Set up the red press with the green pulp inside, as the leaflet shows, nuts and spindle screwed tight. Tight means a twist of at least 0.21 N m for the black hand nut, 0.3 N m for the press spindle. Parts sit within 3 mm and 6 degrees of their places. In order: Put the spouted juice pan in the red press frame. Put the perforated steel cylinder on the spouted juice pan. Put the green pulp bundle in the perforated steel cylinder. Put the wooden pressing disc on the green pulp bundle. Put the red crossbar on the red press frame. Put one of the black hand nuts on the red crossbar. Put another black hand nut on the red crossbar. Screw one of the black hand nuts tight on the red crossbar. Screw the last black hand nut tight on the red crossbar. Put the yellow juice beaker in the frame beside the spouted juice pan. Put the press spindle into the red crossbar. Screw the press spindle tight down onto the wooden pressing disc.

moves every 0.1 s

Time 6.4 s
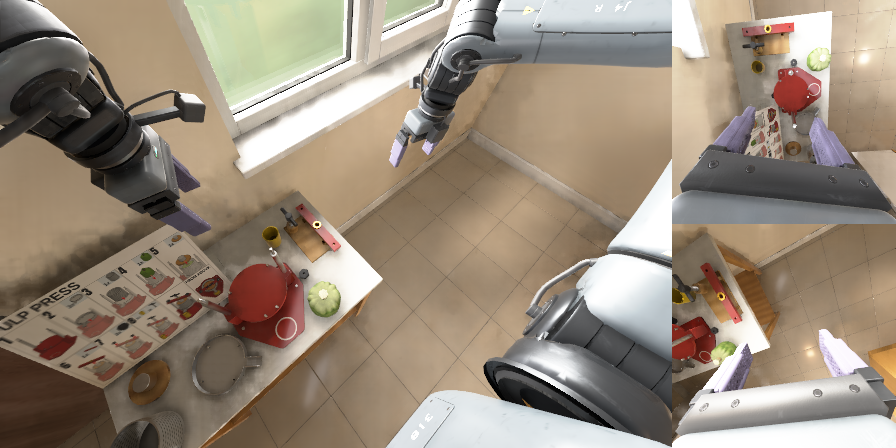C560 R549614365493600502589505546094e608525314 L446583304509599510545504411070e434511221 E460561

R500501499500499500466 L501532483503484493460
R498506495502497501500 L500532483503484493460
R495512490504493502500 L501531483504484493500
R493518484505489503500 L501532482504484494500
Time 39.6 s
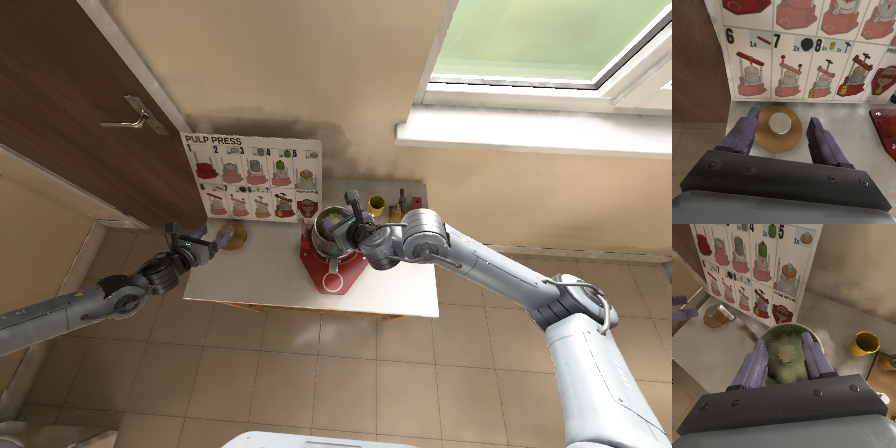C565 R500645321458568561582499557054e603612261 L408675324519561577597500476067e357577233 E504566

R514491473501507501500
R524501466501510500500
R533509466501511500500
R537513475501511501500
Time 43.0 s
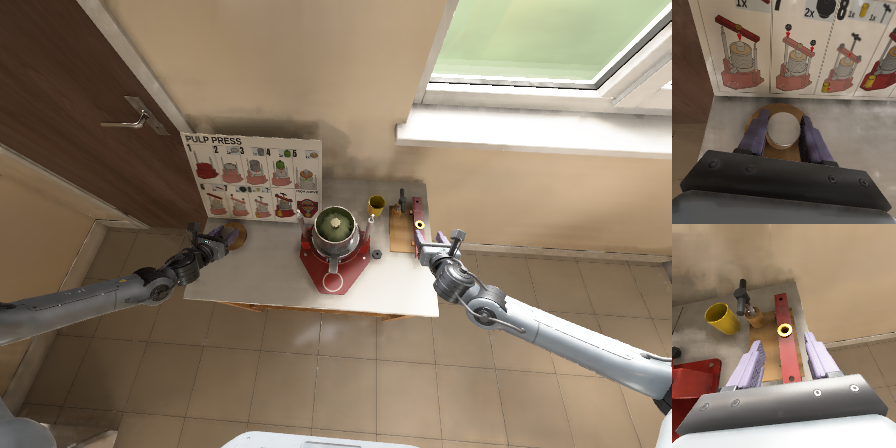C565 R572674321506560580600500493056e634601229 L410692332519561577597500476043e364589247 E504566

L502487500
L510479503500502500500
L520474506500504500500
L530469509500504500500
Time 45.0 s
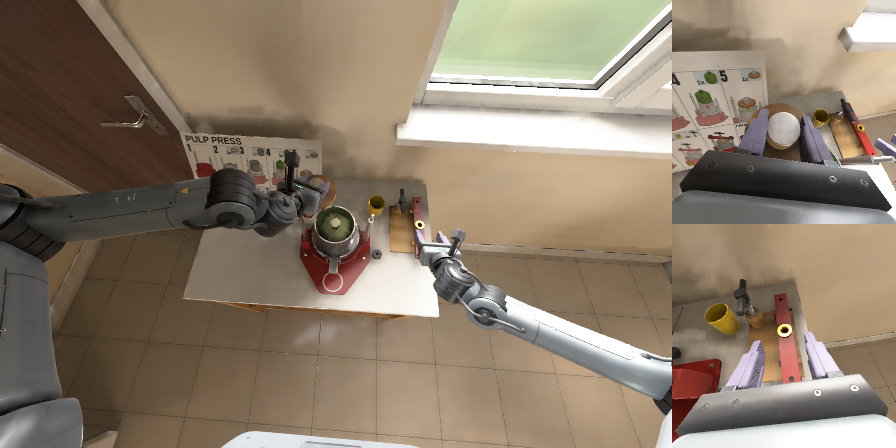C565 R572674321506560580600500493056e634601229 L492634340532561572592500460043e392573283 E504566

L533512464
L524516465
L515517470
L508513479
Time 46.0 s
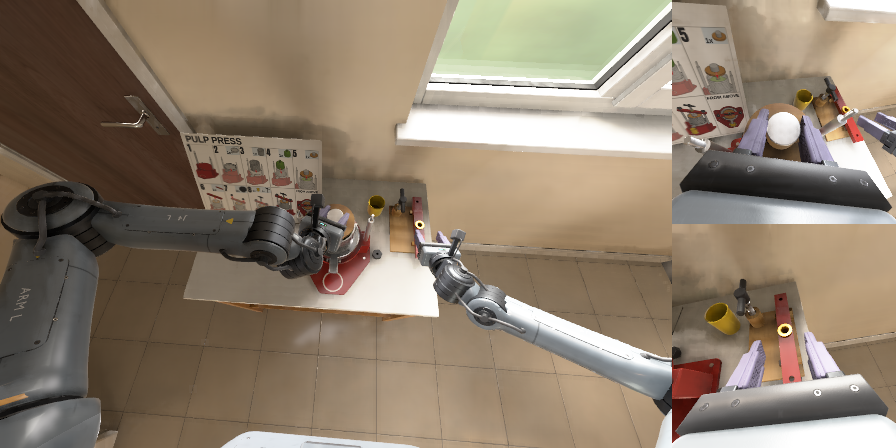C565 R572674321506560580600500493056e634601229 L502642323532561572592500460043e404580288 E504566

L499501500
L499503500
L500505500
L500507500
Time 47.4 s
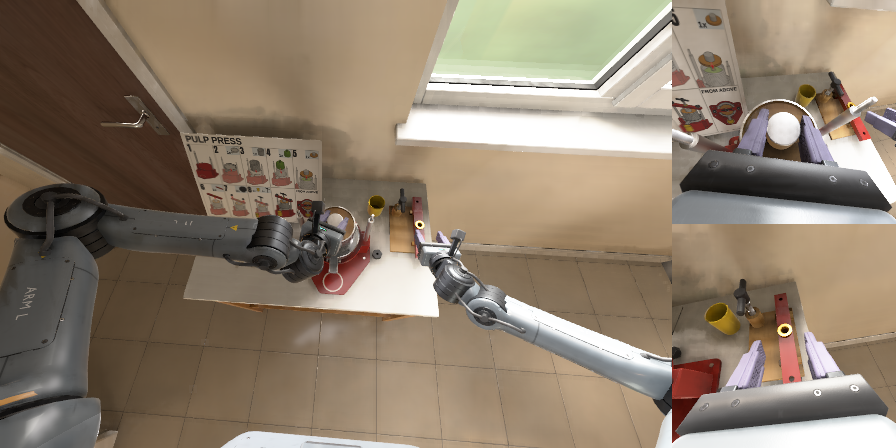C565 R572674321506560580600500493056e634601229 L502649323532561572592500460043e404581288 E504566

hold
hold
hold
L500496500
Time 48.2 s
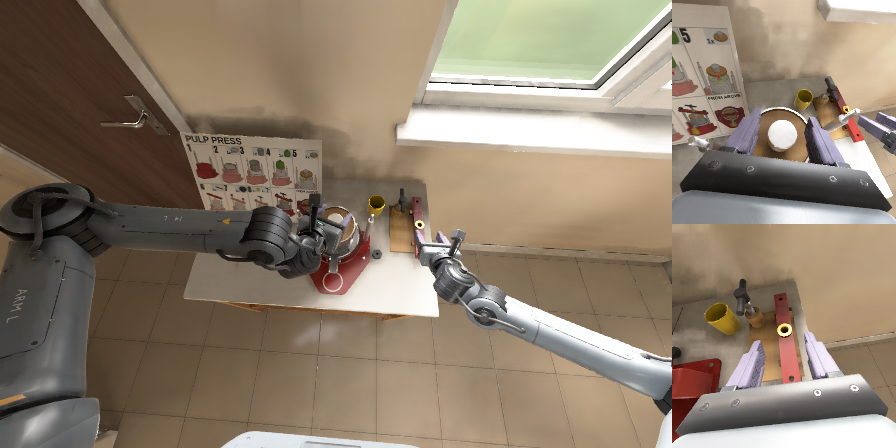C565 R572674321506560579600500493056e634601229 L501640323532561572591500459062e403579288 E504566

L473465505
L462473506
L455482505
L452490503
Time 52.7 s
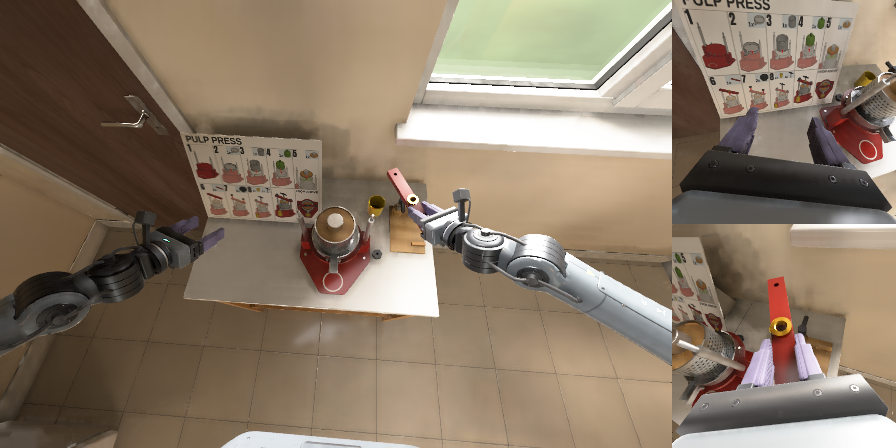C565 R556644328470561573592500538031e638587232 L420642314532561572592500460070e353566211 E504566

R476475498501482500500
R475477498500482501500
R474479497500481501500
R475481497501481500500
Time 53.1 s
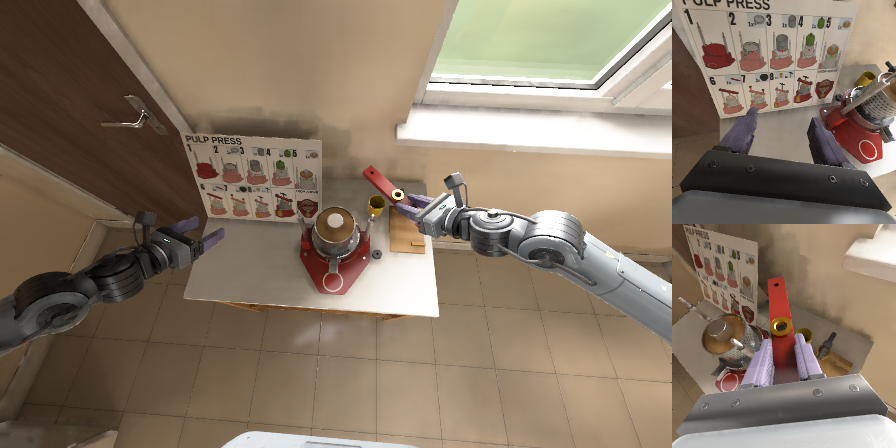C565 R543634326447561559575500566031e637584236 L420642314532561572592500460070e353567211 E504566

R475483497501482500500
R474485497500482501500
R474487496500482501500
R474488496501482500500
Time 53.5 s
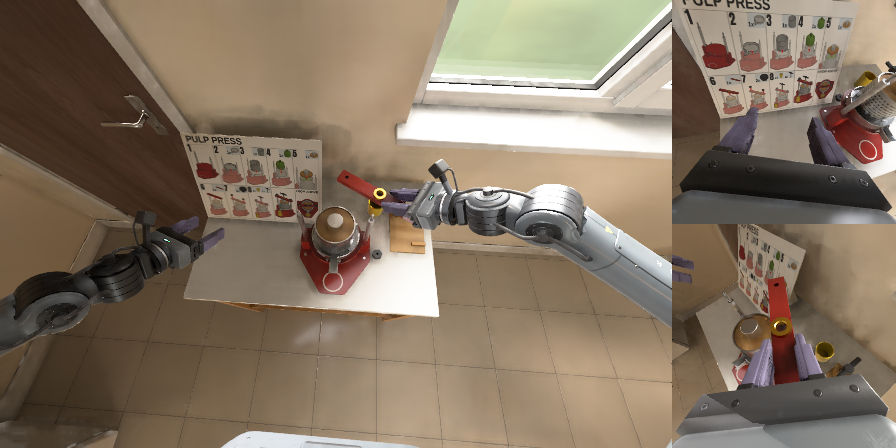C565 R532627325433561542553500585031e634584243 L420642314532561572592500460070e353566211 E504566

R473490495501482500500
R473493495500482501500
R472497495500482501500e484497524
R471500495501482500500
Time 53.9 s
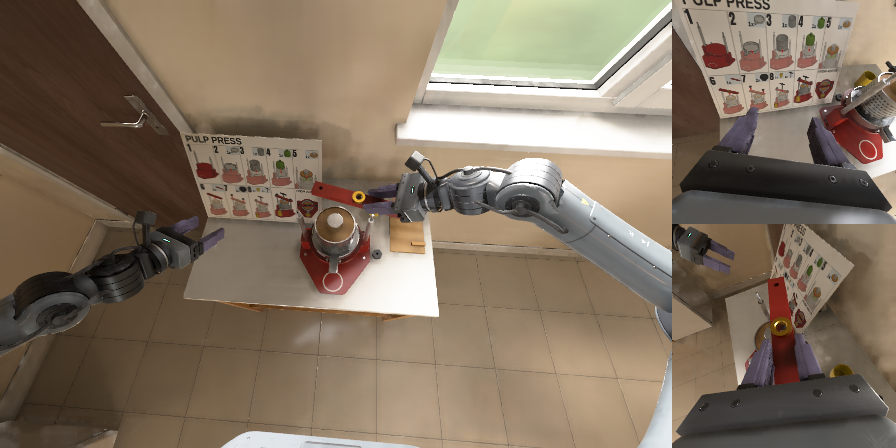C565 R521625323424561524530500595031e627583254 L420642314532561572592500460070e353566211 E504566

R470505495501483500500
R470510495500485501500
R478510496500490501500
R488508497500495501500
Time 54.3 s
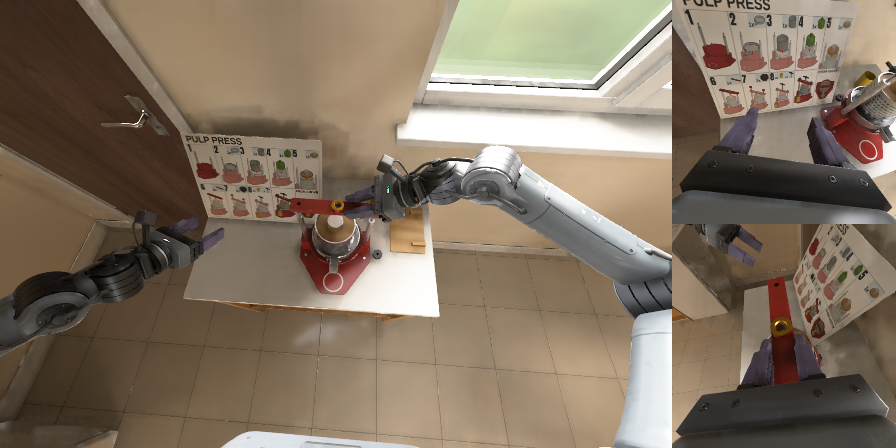C565 R508629320421560506508500600031e618584263 L420642314532561572592500460070e353566211 E504566

R496505499
R499501500
hold
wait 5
R500499501
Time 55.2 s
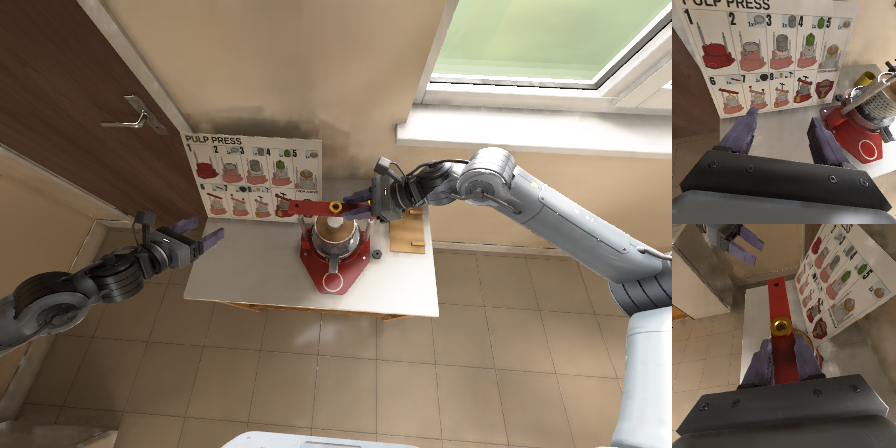C565 R507630320420560506507500600031e617585264 L420642314532561572592500460070e353566211 E504566

hold
hold
hold
R499500500
R499501500
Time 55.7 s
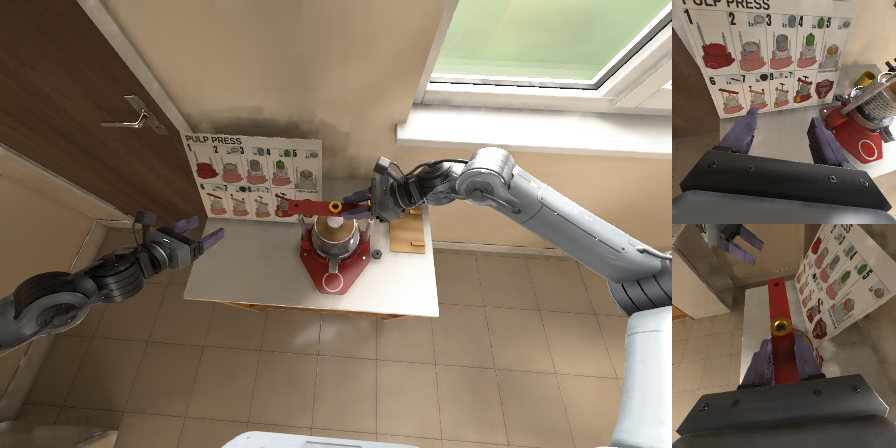C565 R507631320420560506507500600031e617585264 L420642314532561572592500460070e353566211 E504566

R500504500
R501507500
R500510500
R500512500
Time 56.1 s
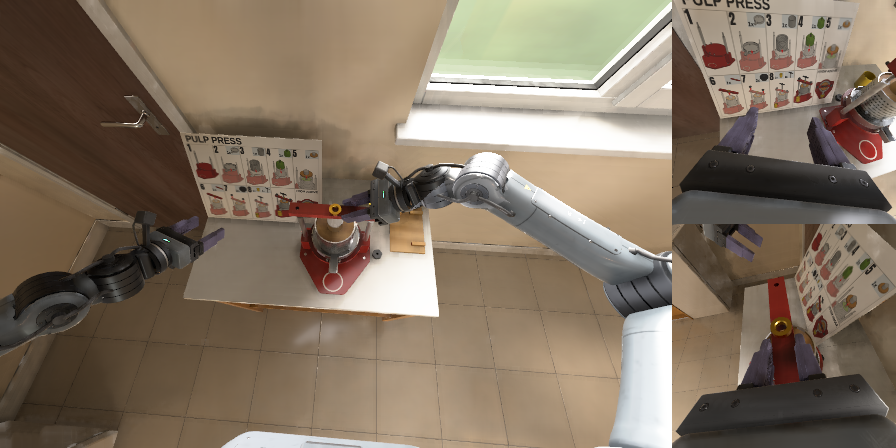C565 R507634320420560506507500600031e617586264 L420642314532561572592500460070e353566211 E504566

R500512500
R501512500
R501510501
R500507501
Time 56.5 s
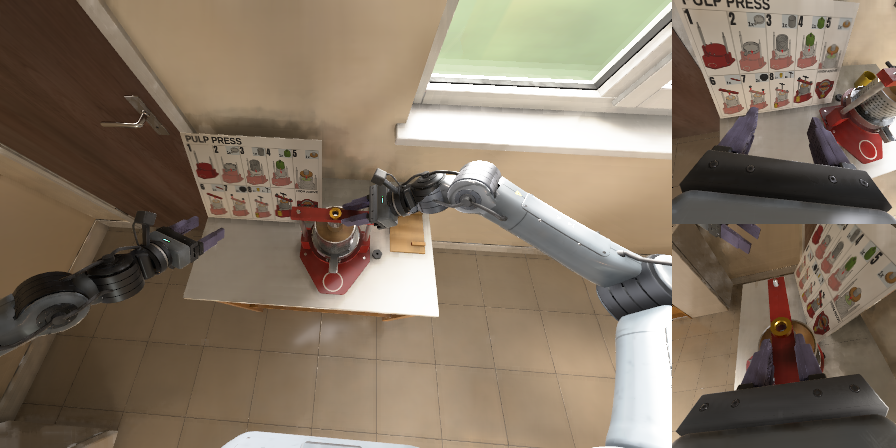C565 R507639320420560506507500600031e616589264 L420642314532561572592500460070e353566211 E504566

R500503500
hold
hold
R500500500500500500521
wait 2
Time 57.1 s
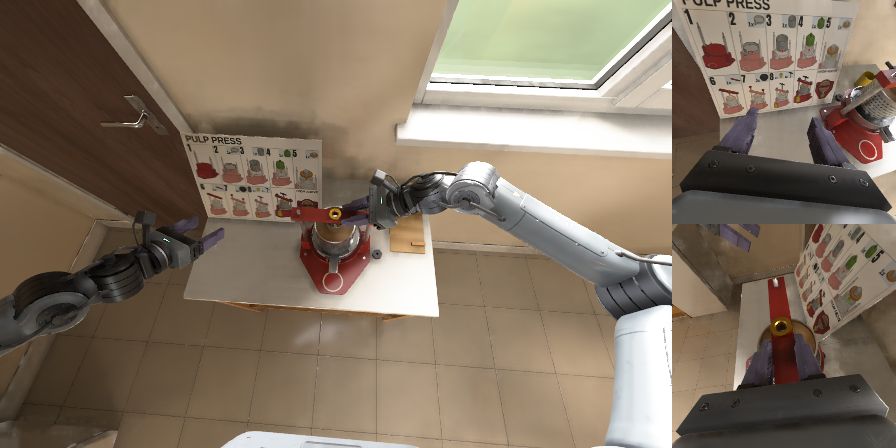C565 R507640320420560506507500600031e616589264 L420642314532561572592500460070e353566211 E504566

hold
hold
hold
R500497500
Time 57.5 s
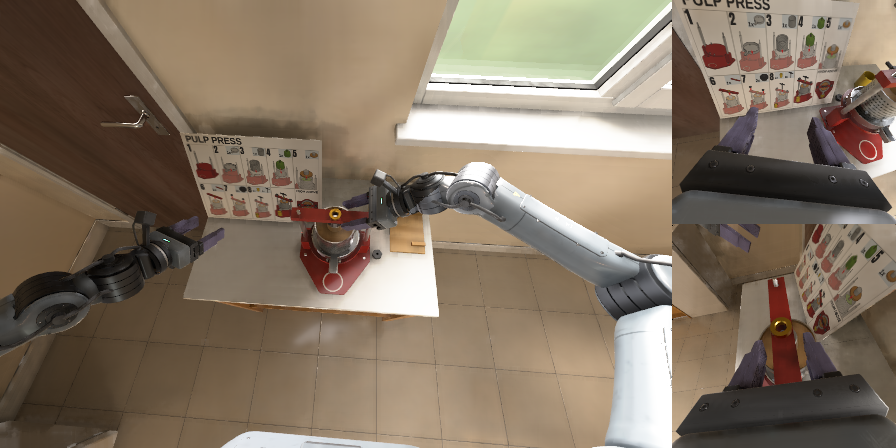C565 R507640320420560506507500600052e616589264 L420642314532561572592500460070e353566211 E504566

R500490500
R501481500500500500496
R503475500
R513475500500500499500
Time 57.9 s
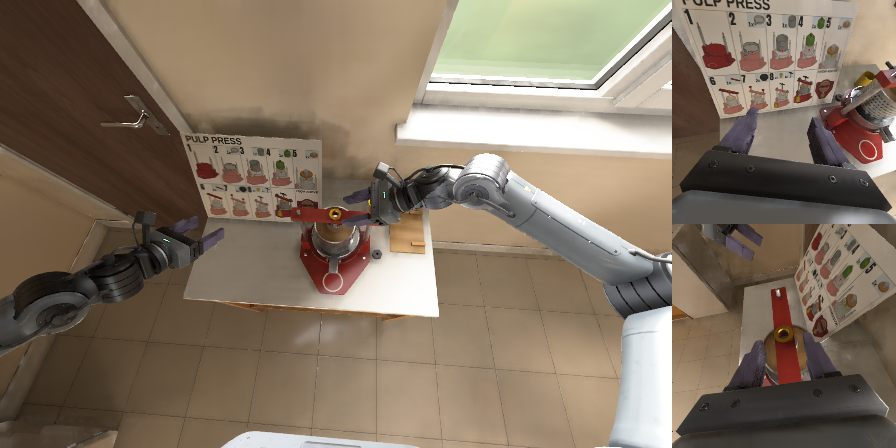C565 R508633320420560506507500600052e617586264 L420642314532561572592500460070e353566211 E504566

R529481499
R540491498
R545504496500499499500
R544517495
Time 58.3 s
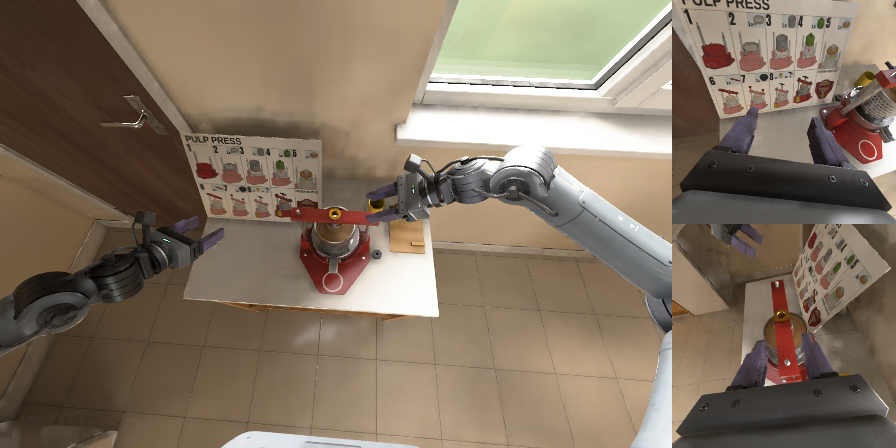C565 R524628319421561506507499600048e626581256 L420642314532561572592500460070e353566211 E504566

R539527495
R532535494499500499500
R525541493
R517545493
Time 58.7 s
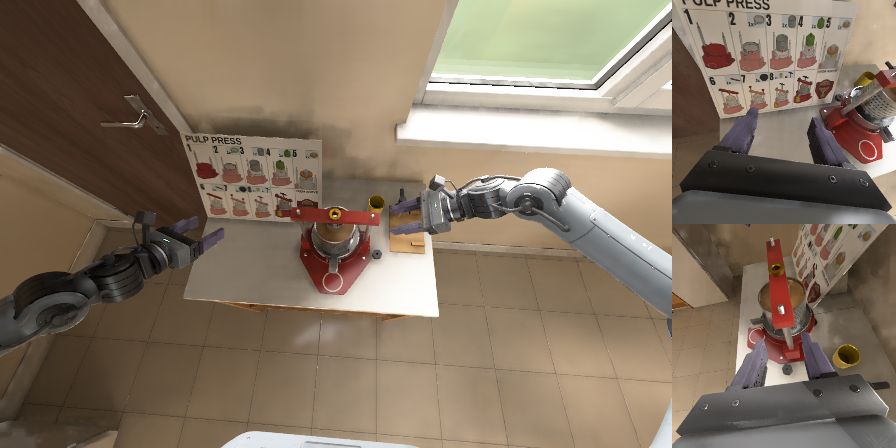C565 R539643317422562505507500600048e631584248 L420642314532561572592500460070e353566211 E504566

R511548493
R507549493
R503548493
R499544494
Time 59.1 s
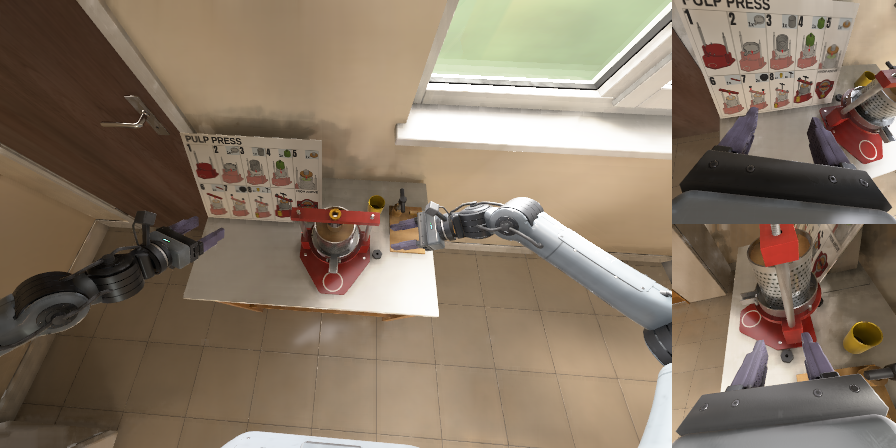C565 R542662314422562505506500600048e629592247 L420642314532561572592500460070e353566211 E504566

R497538495500500499500
R498529496
R498518497e496504502
R499509499
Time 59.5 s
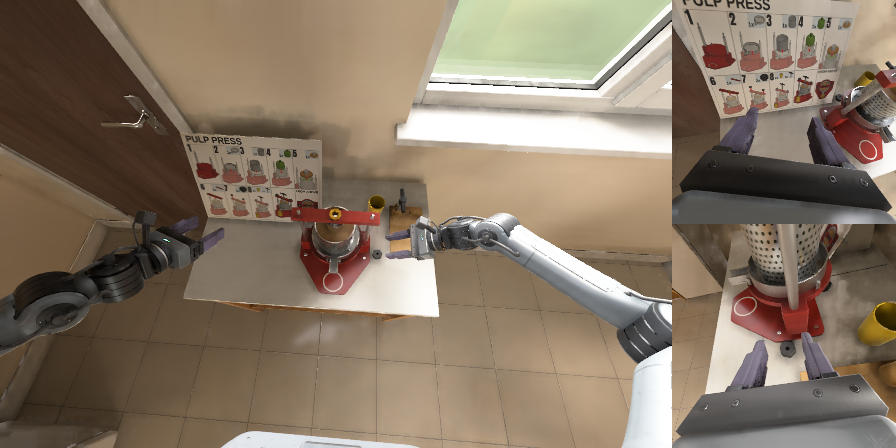C565 R541678311422563505506500600048e626597248 L420642314532561572592500460070e353567211 E504566

hold
R500501500
hold
hold
hold
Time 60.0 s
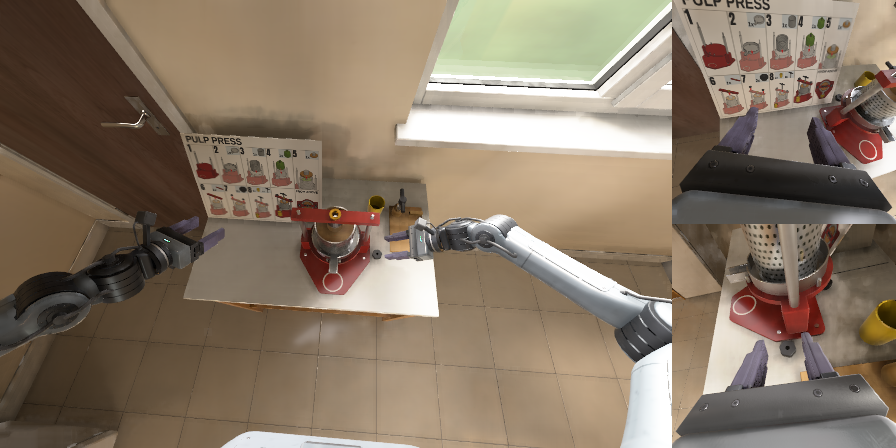C565 R541679311422563505506500600048e626597249 L420643314532561572592500460070e353567211 E504566

R497504500
R494510500
R489519500
R486526501
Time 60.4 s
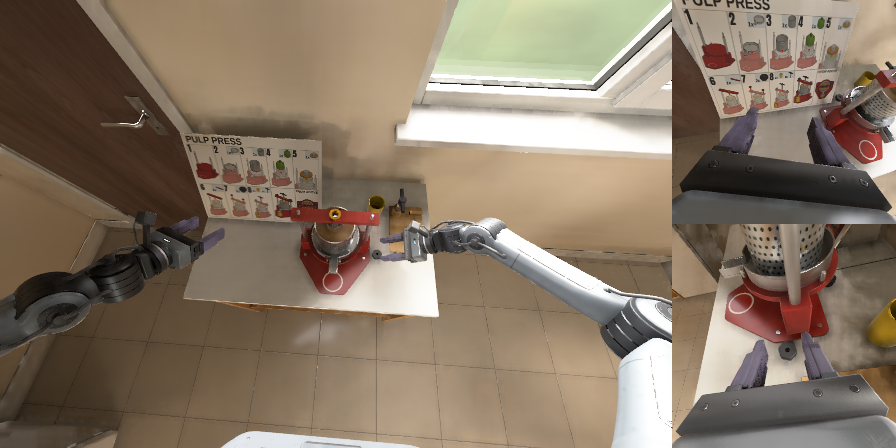C565 R537686312422563505506500600048e623600250 L420643314532561572592500460070e353567211 E504566

R487528501
R490526500
R495520500
R498513500
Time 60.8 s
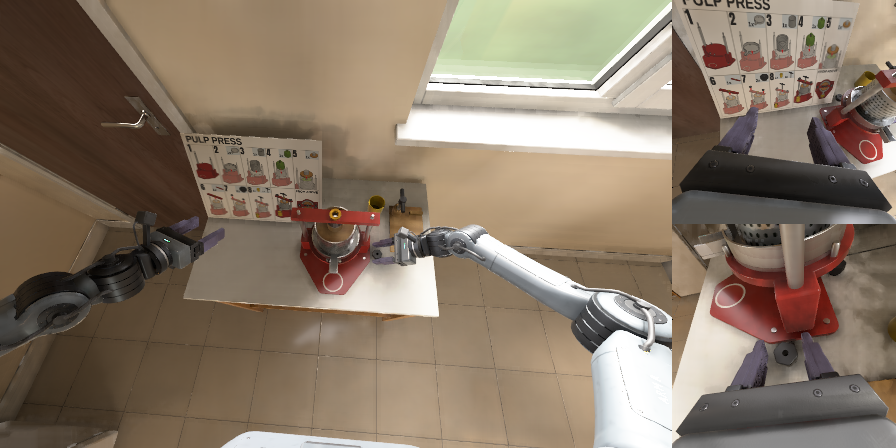C565 R534696312422563505506500600048e617606253 L420643314532561572592500460070e353567211 E504566

R499506500
hold
R500500501
R500500501500500500460
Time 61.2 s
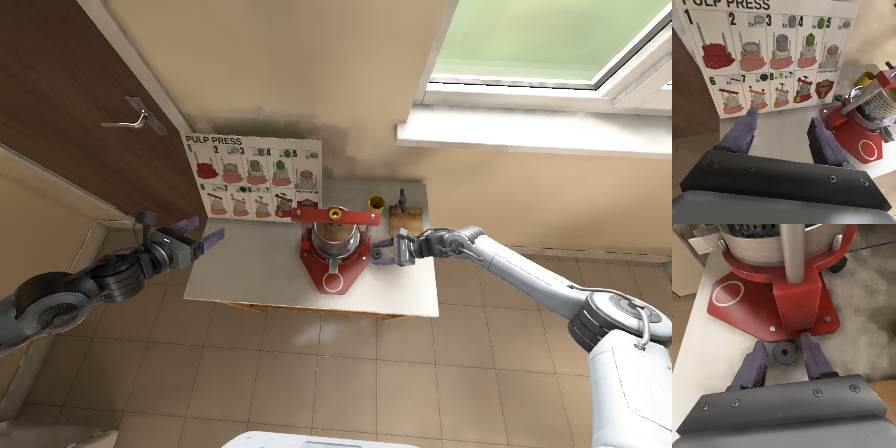C565 R533697312422563505506500600048e616607253 L420643314532561572592500460070e353567211 E504566

R500500500500500500460
R500500500500500500460
hold
R500500500500500500460
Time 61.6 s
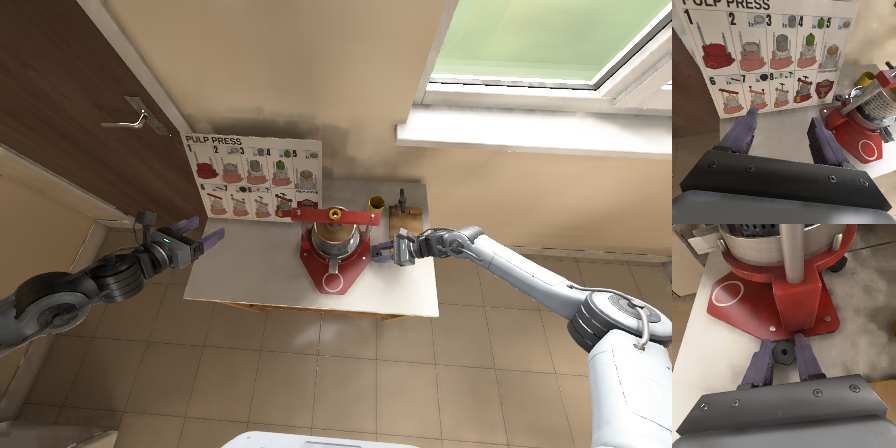C565 R533697312422563505506500600031e616607253 L420643314532561572592500460070e353567211 E504566

hold
hold
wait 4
R500492500
R501482500500501500500
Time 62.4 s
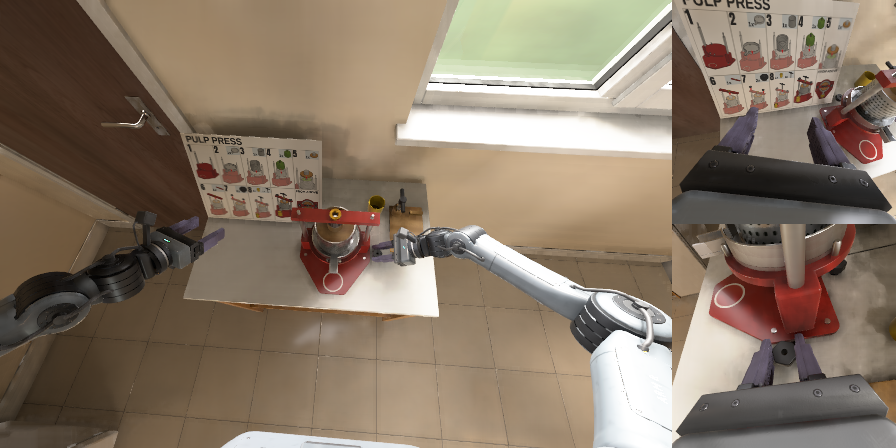C565 R533694312422563505507500600031e617607253 L420643314532561572592500460070e353567211 E504566

R502469500500504500500
R503459499500507500500
R505453496500508500500
R507451494500508500500
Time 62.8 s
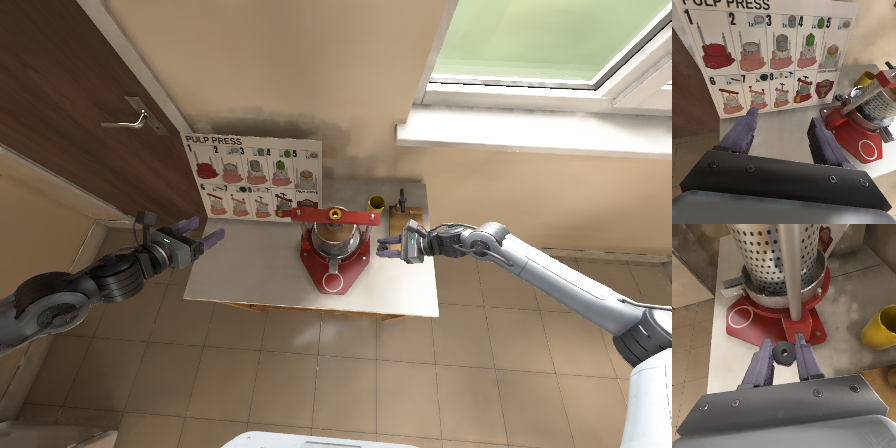C565 R535676311424563514517500598031e626600247 L420643314532561572592500460070e353567211 E504566

R507451493500507500500
R506451492500506501500
R504451492500505501500
R500451492500505500500
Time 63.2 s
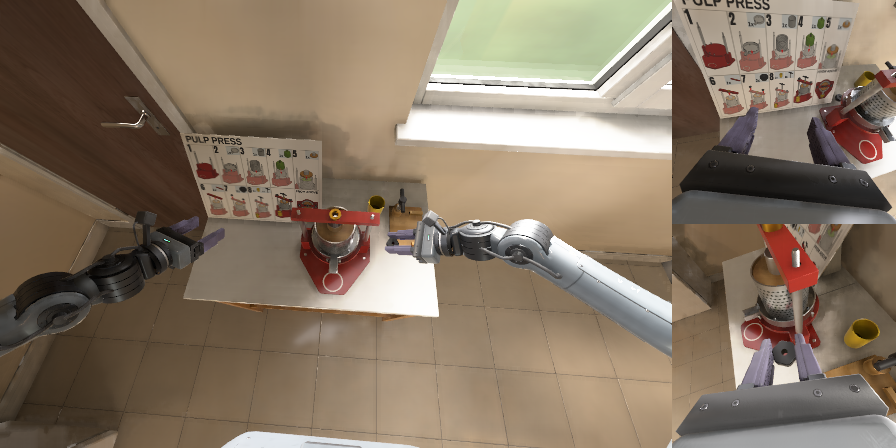C565 R538654307425563521527500596031e635590237 L420643314532561572592500460070e353567211 E504566

R494452494499505500500
R486454496499506500500
R476459499500506500500
R467465503500506501500e492496520
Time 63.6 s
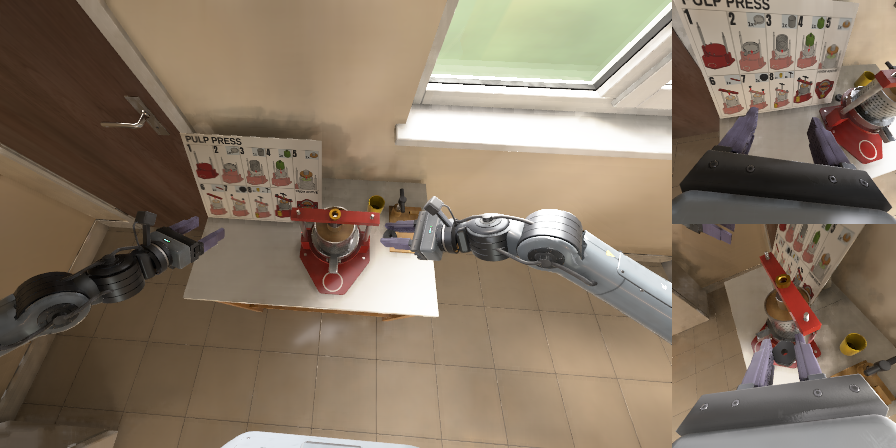C565 R530634306428563528536500593031e637584237 L420643314532561572592500460070e353566211 E504566

R459473508500506501500e485499531
R456481511500506500500
R453488513501506500500
R452494515501506500500
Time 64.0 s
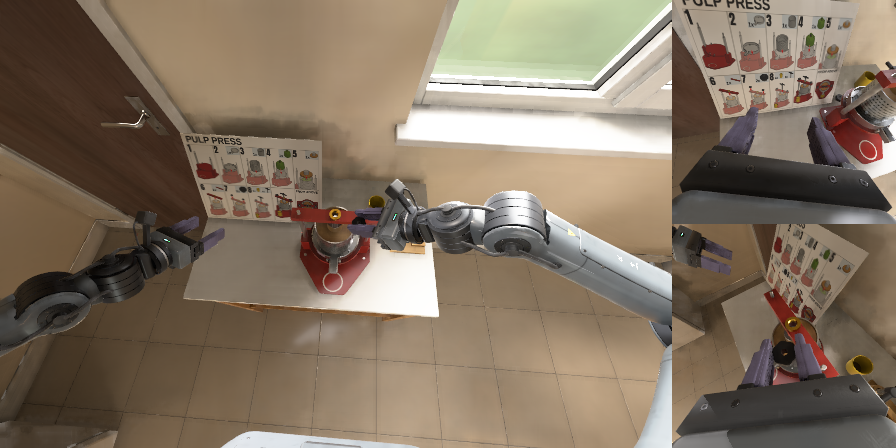C565 R509627311430563534544500590031e627586253 L420643314532561572592500460070e353567211 E504566

R453499516500506500500
R453501516500505500500
R453504517500505500500
R455506517500505500500
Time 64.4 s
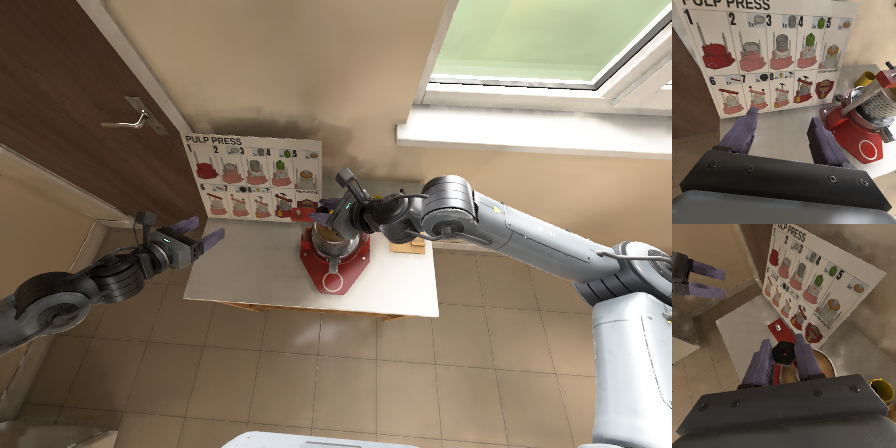C565 R488628319433563539551501586031e609590269 L420643314532561572592500460070e353567211 E504566

R461506515500505500500
R468506512501504500500
R479505508
R488504505500501500500
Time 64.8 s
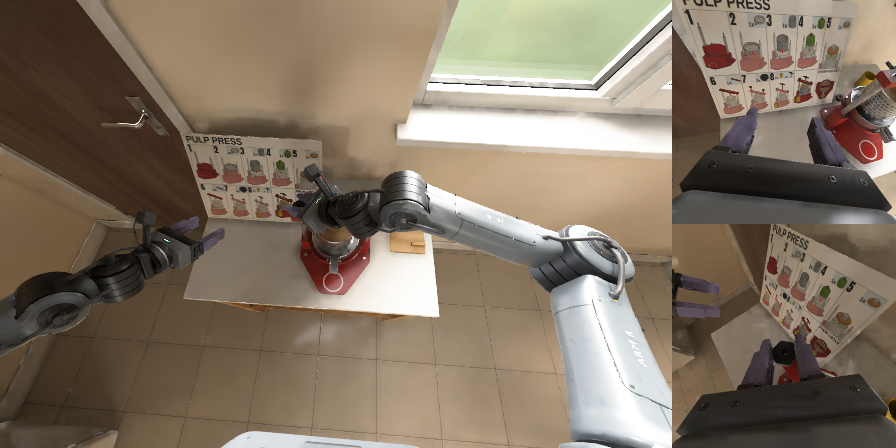C565 R476630323435563543555500583031e595592277 L420643314532561572592500460070e353567211 E504566

R495502503
R498500501
hold
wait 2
R501501500
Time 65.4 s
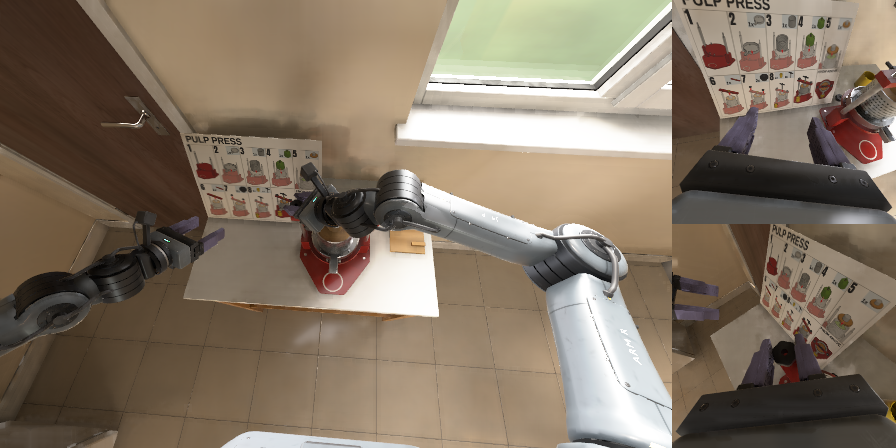C565 R475630324435563543555500583031e593592277 L420643314532561572592500460070e353567211 E504566

R501503500
R500506499
R500509500
R500510500
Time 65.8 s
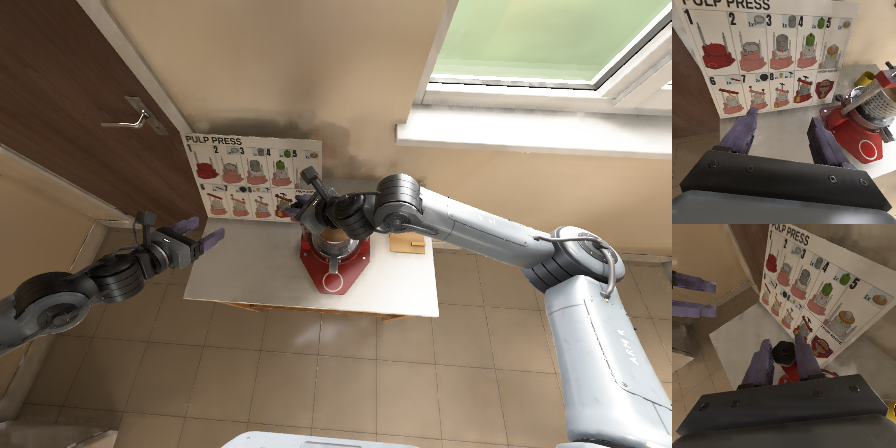C565 R475633324435563543555500583031e594594277 L420643314532561572592500460070e353567211 E504566

R500509500
hold
hold
R500501500
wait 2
R500501500500500500515
hold
